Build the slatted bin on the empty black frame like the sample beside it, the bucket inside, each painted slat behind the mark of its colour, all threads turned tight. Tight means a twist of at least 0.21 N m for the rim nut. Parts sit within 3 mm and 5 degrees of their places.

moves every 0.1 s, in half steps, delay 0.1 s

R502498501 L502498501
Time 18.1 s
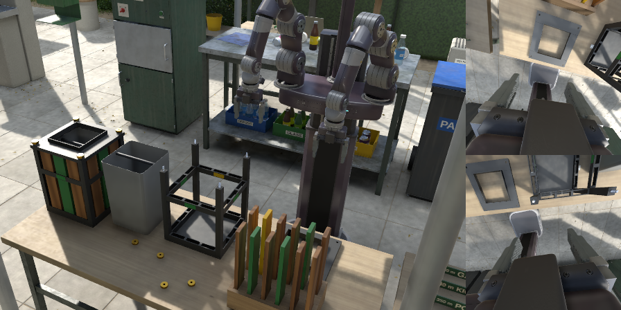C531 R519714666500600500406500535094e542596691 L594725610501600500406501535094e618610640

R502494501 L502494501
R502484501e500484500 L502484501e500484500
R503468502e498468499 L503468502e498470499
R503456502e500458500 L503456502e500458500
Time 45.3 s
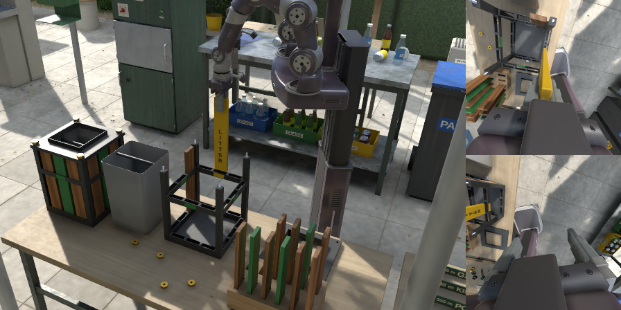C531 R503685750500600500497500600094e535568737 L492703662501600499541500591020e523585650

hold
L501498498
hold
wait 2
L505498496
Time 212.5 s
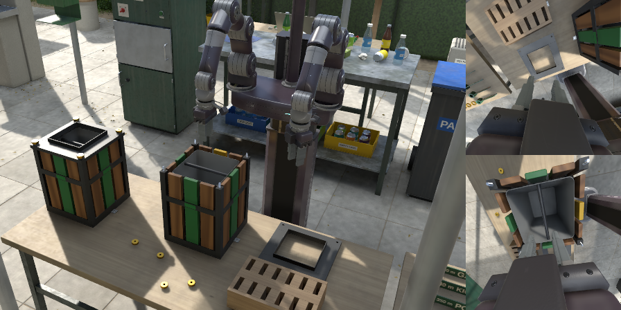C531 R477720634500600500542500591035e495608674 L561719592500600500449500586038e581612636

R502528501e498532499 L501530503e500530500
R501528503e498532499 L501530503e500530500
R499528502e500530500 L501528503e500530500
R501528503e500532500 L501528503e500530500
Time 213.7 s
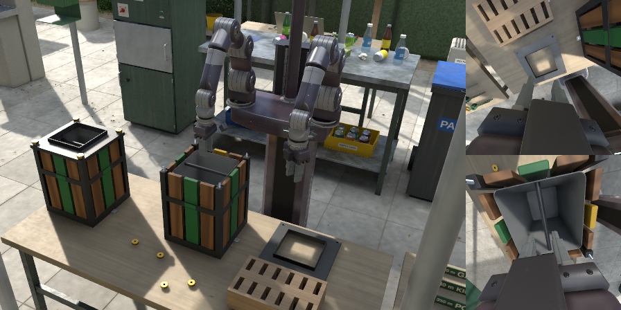C531 R477736634500600500542500591035e496626675 L561736592500600500449500586038e582630637

hold
hold
R514498497500496500497 L508510503500498500495
R530498491500492500500 L517524504500496500500
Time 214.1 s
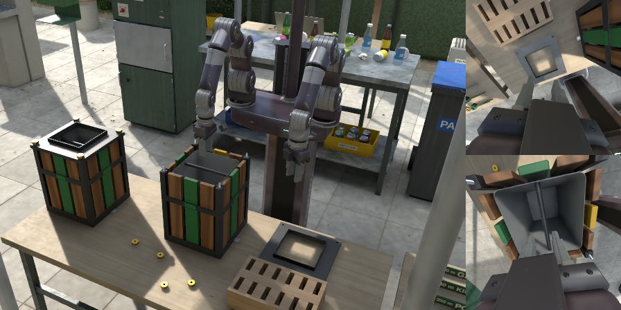C531 R478736634500600500542500591034e495626675 L561736592500600500449500586038e581630637

R554498481500486500500 L529544503500492500500
R577500472500478500500 L541564504500486500500
R592500468500474500500 L548578504497484501500
R598500465498474499500 L553584504498484499500
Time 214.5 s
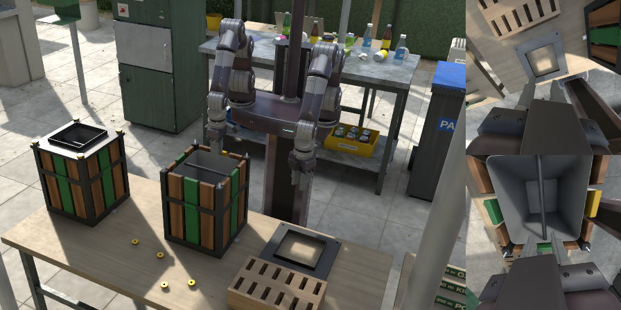C531 R491736629499600500530500595032e501626672 L568747592500600501442499581033e582634633

R602500467499472497500 L555588504498482499500
R602498467499472497500 L555588504498482499500
R602498470499472497500 L554586505500482500500
R606500472498470499500 L554588505500482500500
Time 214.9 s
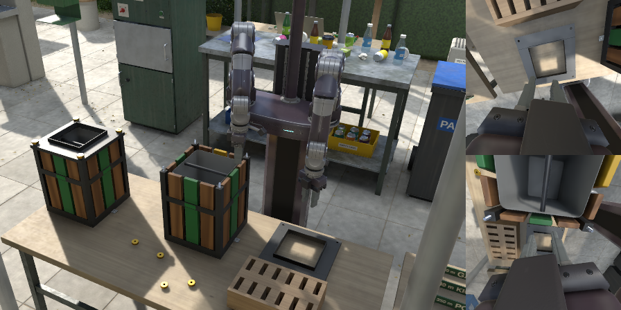C531 R512736621499600500509500600032e511627668 L579767593500600501432499573033e585645623

R605500477498472499500 L550588505498482499500
R607502478499470497500 L545590504498482499500
R603512480499468497500 L538592504498482499500
R600524480501466498500 L534592503498482499500
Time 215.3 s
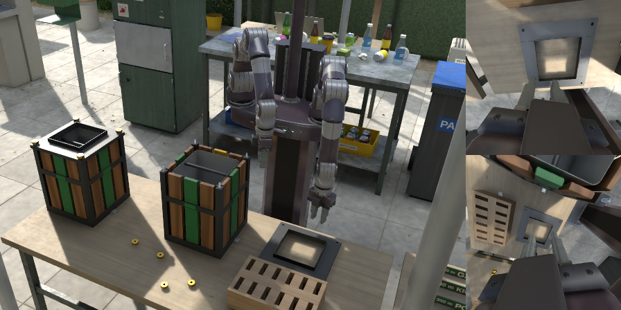C531 R535736616499600500487500599032e522631664 L590787593499600501423499564033e591660614

R587540482499466497500 L527588503498484499500
R572556486499466497500 L519584503498484499500
R553570492498468499500 L513582502498484499500
R537578496498468499500 L511580502498486499500
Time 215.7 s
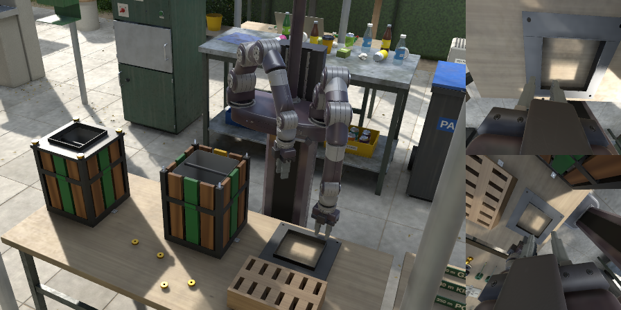C531 R553746611499600500463499593032e533640658 L595807594500600502415499553033e595678608

R520582499499470497500 L506572502498488499500
R509586501499474497500 L502564501497488501500
R503588502498476499500 L500546500497492501500
R499590504498476499500 L499526502498496499500
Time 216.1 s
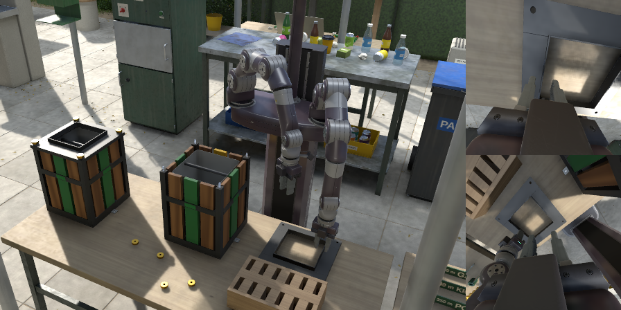C531 R558765611500600501444499583032e539653651 L596823594500600501411499545033e596695606

R498588503498476499500 L499510502498498499500
R498588503498476499500
R498586503498478499500
R498588503498478499500
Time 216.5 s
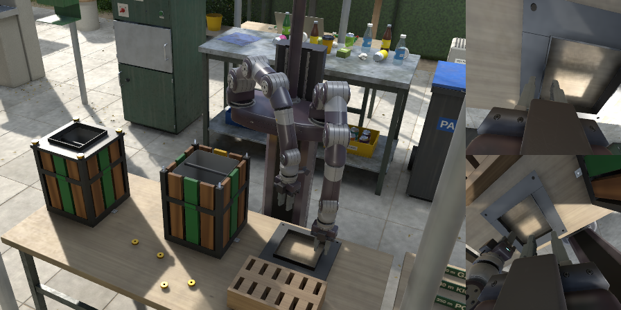C531 R558784611499600501430499572032e542668646 L596825594500600501410500544033e596698606

R498588503498476499500
R498586503498476499500
R497588501498476499500
R496588502498476499500
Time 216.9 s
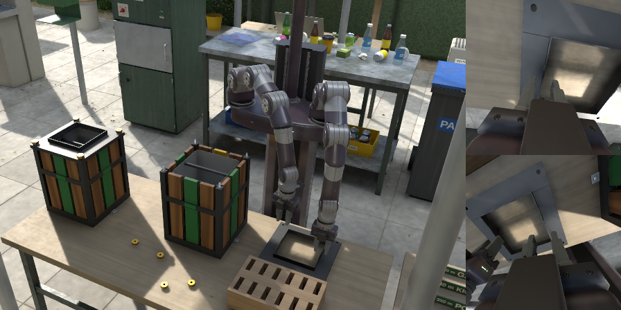C531 R558804611500600501419499558032e543685643 L596825594500600500410500544033e596698606

R498582503498478499500
R498570503498482499500
R498550503498486499500
R499530502497492498500
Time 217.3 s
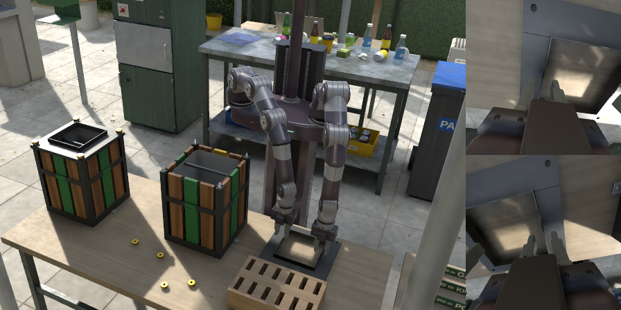C531 R558821611500600501411499545032e543703643 L596825594500600500410500544033e596698606

R499512502
R499502502
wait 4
R497498501
L497498501
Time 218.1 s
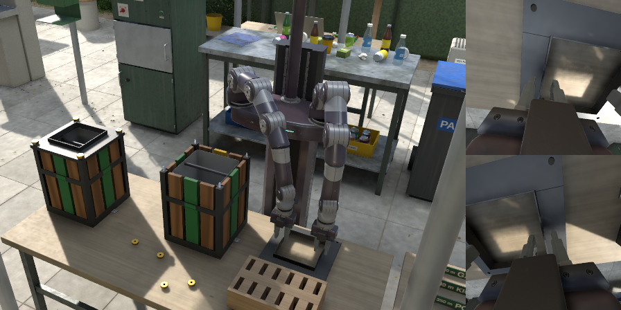C531 R558823611500600500410501543032e542707644 L596825594500600501410500544033e596698606

hold
hold
hold
R499508502 L501504503
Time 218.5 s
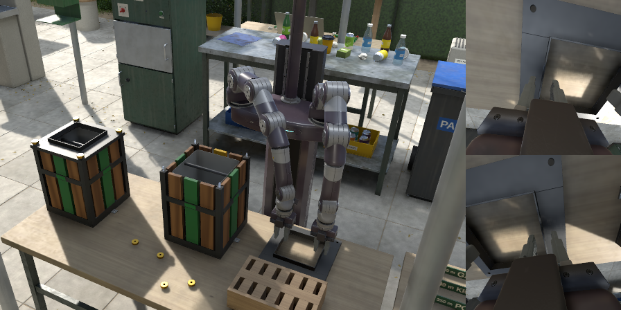C531 R557823611500600500410501543032e542707644 L596825594500600501410500544033e596698606

R501518503499498502500 L501514503500498500500
R501526503 L502526501
R501532503500500500500 L502532501
R502526501 L501526503
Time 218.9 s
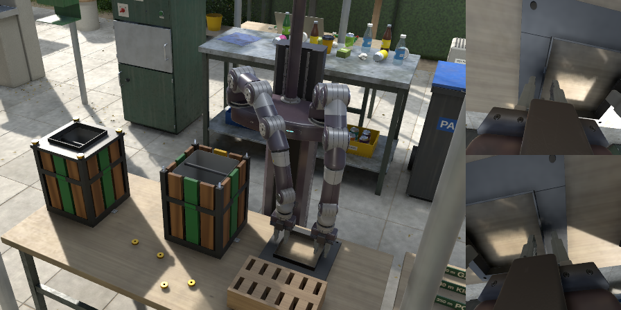C531 R558828611500600500409500543032e542711645 L596830594500600501410500543033e596702606

R499516502 L501516503
R499506502 L499506504
hold
L499498502
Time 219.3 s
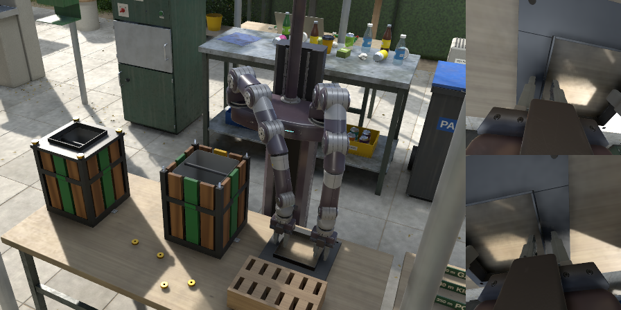C531 R558832611500600500410500543032e542717646 L596833594500600501410500543033e596706607

R499498502500500500468 L499498502500500500468
hold
hold
hold
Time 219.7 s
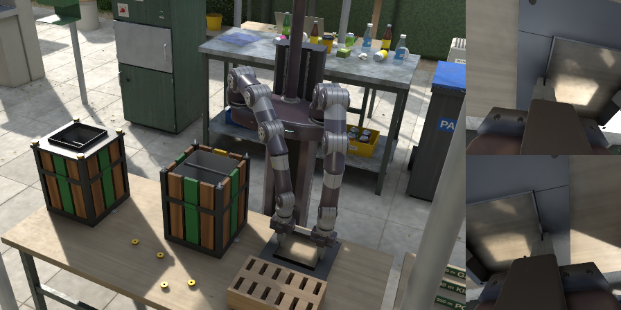C531 R558832611500600500410500543002e542717646 L596833594500600501410500543003e596706607

R501496503 L499496502
R499484502 L499484502
R499466502 L499466502
R496438502 L496438502
R491416503 L491416503
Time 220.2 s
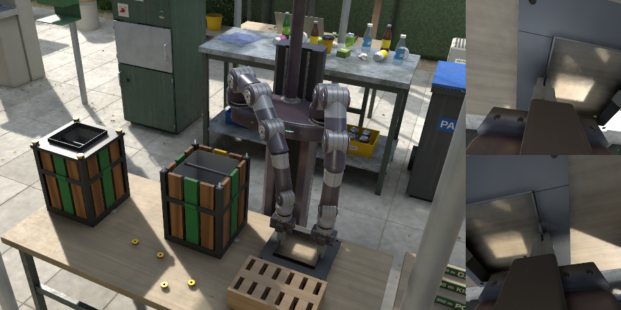C531 R558829611500600500410500543003e542713645 L596830594500600501410500543003e596703606

R481400507 L480402508
R473394511 L473396511
R472392510 L471394512
R472390510 L471396512
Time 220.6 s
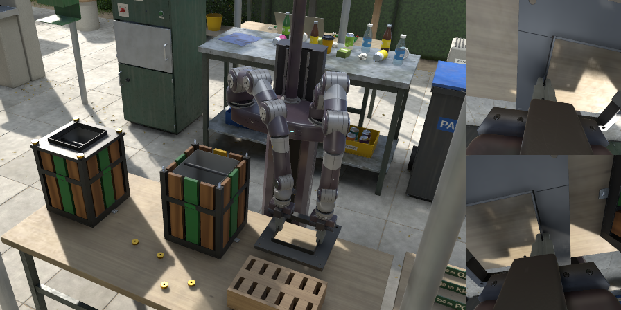C531 R554809612500600499410500543003e541690642 L593810595500600500410500543003e593683607

R472388510 L471394512
R472390510 L471394512
R472392510 L471394512
R470390509e483446515 L469394510e488414554
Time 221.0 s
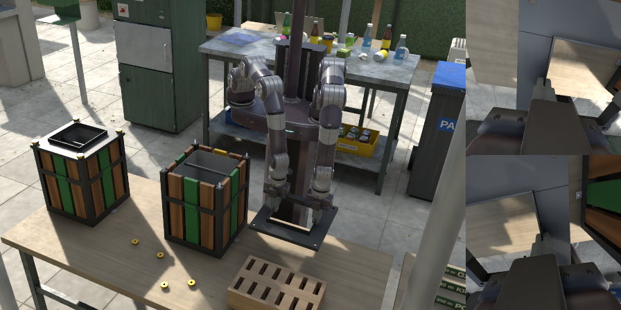C531 R547786614500600499410500543003e536668645 L587787597500600501410500543003e589662614

R472392510 L469396510
R471390512 L468394512
R471390512 L471394512
R472390510 L471394512
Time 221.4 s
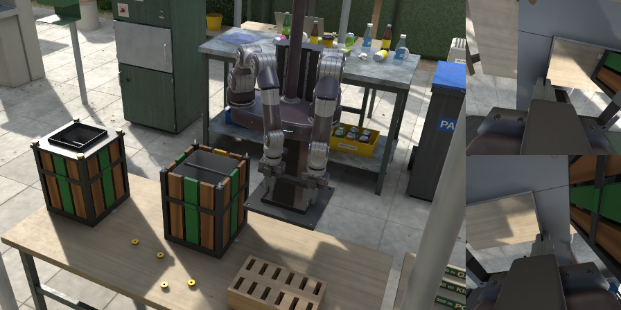C531 R541763617499600499410500543003e530648653 L580764599501600501410500543003e586643626

R470392509 L469396510
R470396509 L469400510
R461416512 L461418515
R448436516 L447438518
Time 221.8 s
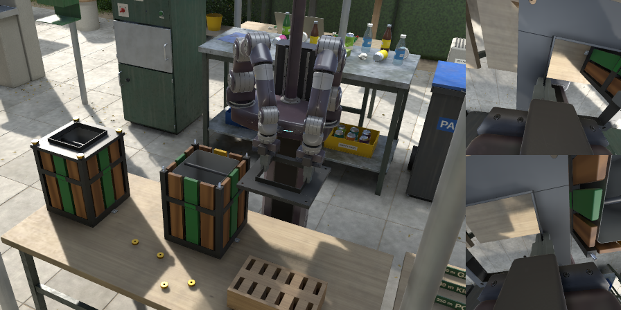C531 R534741619499600500410499543003e523633664 L574742601501600501409500542003e587629640

R428462521 L427466523
R409482528500500500500e456476519 L409486528e484498509
R401492532 L400496534
R397494534 L398496537
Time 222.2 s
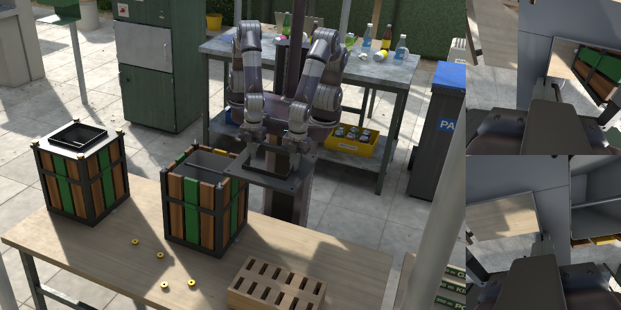C531 R519733624500600499409500542003e515626671 L559734606502600501409501542003e582626646

R397494534 L398498537
R396494536 L396498536499502502500
R397494534 L396498536
R397494534 L397498534
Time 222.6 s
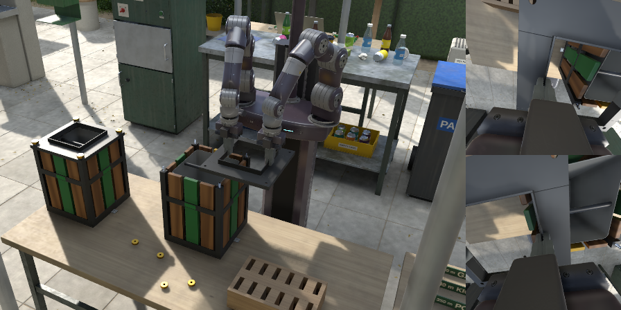C531 R497733631500600499409500542003e505623676 L537734613502600501409502542003e572628647

R396494533502500501500 L397498534
R398494533 L399498536
R401494532 L403498533
R409498531 L409500531
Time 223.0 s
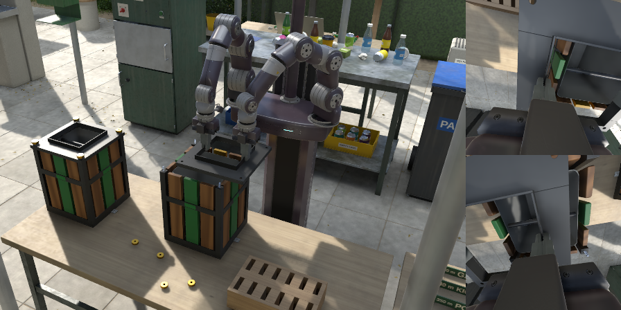C531 R474733639500600500409500542003e495624679 L514734620502600500409502542003e559632648

R430510525 L430514525
R453520516 L452524518
R476524508 L477526509
R494518501 L493522503
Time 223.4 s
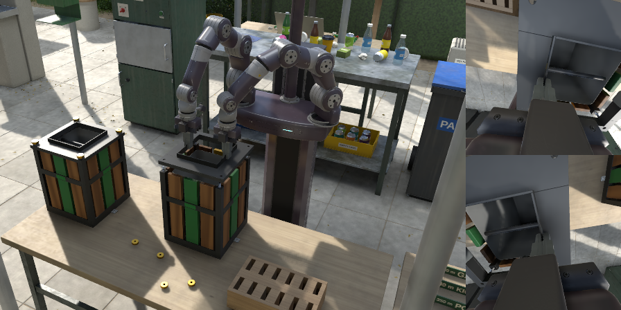C531 R458736644500600500409500542003e487626679 L498737626502600500409502542003e549639649

R502508501 L502512501
hold
hold
R503494499
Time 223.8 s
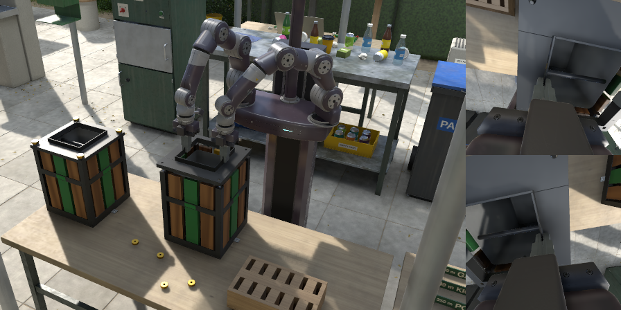C531 R457739644499600500409499542003e485628678 L497741626501600500409501542003e547641649

hold
R504496498 L504498498
R507500497 L504500498
R506502499 L506502499
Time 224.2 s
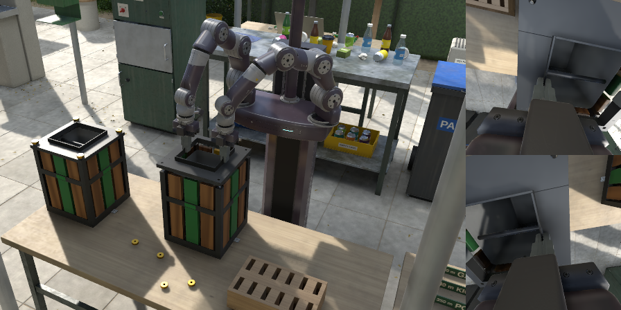C531 R457740644499600500409499542003e485628678 L497741626501600500409501542003e547641649

R504504501 L503504499
hold
R503496499
hold
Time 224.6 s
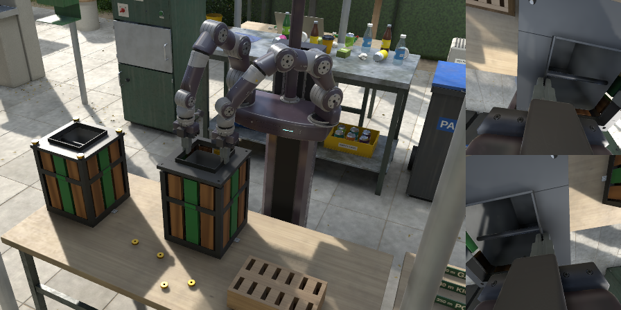C531 R457741644499600500409499542003e484629677 L497742625502600500409501542003e547642648

hold
R504496501 L504498501
R504500501 L504500501
R504502501 L504502501498500499500
R503504499498500499500 L503504502
R503506499 L503506502
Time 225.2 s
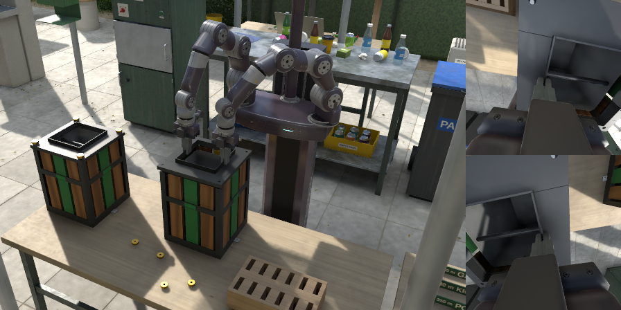C531 R457742644500600500409500542003e484629676 L498743625502600500409501542003e547642648

R503506502500500500500 L503508502
L502506501
hold
hold
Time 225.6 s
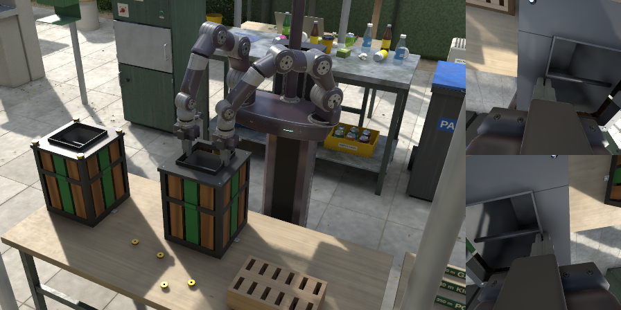C531 R458744644500600500409500542003e483631676 L498745626502600500409502542003e546643648

hold
hold
hold
R504494501
R506494502
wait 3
R504500501 L502502501
R504506501 L502508501
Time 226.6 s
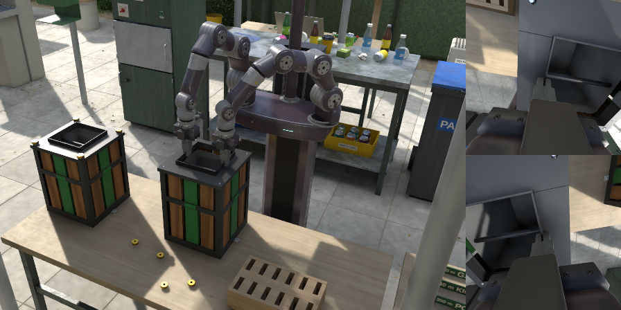C531 R458744644500600500409500542003e483630676 L498745625502600500409502542003e546643648

R504512501 L502514501
R504514501 L502516501
R504508501 L502510501
hold
